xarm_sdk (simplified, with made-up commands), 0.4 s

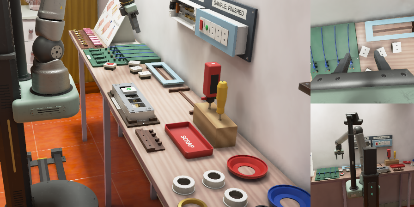R 455 250 184, 31 -1 -95, -3 -100 0, 60. Base. Camera -59 -1523 619, 30 86 -40, 95 -32 3
arm.set_servo_cartesian([454.7, 249.9, 183.9, 179.9, -18.1, -1.8])
arm.set_gripper_position(462)
base.move(0.0, 0.0, 0.0)

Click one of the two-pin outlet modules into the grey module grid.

arm.set_servo_cartesian([452.8, 248.1, 170.1, 179.6, -14.4, 11.3])
base.move(0.0, -0.4, 0.0)
